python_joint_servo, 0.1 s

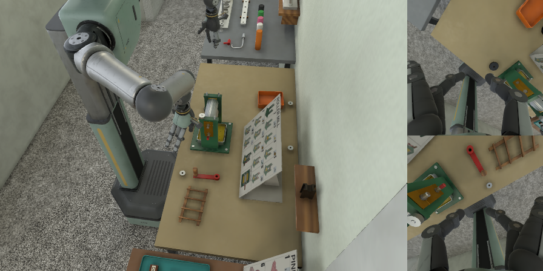R joints 95 40 -125 129 -62 -16 -69, 354 -188 247, 0 1 -100, -46 -89 -1, 39, tips 0 -29 144, 23 103 129, 0 28 146, -23 100 131. L joints 109 73 -122 125 -75 -3 -91, 392 364 324, 0 -1 -100, 63 -78 0, 38, tips 0 29 145, 23 -100 131, 0 -27 147, -23 -103 129. Torso joints 923. Base. Camera 602 -990 1277, -13 61 -78, 99 15 -5
right.servo_j([1.665, 0.702, -2.177, 2.258, -1.082, -0.276, -1.199])
right.gripper.move(0.039)
right.move_thumb(0.000, -0.029, 0.144)
right.move_index(0.023, 0.103, 0.129)
right.move_middle(0.000, 0.028, 0.146)
right.move_ring(-0.023, 0.100, 0.131)
left.servo_j([1.901, 1.267, -2.123, 2.175, -1.317, -0.048, -1.591])
left.gripper.move(0.038)
left.move_thumb(0.000, 0.029, 0.145)
left.move_index(0.023, -0.100, 0.131)
left.move_middle(0.000, -0.027, 0.147)
left.move_ring(-0.023, -0.103, 0.129)
torso.move(0.923)
base.move(0.000, 0.000, 0.000)

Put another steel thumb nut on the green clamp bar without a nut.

right.servo_j([1.524, 0.795, -2.188, 2.203, -1.036, -0.394, -1.434])
right.move_ring(-0.023, 0.103, 0.128)
left.servo_j([1.905, 1.267, -2.121, 2.178, -1.320, -0.046, -1.589])
left.move_thumb(0.000, 0.028, 0.145)
left.move_index(0.023, -0.103, 0.128)
left.move_ring(-0.023, -0.104, 0.129)
torso.move(0.922)
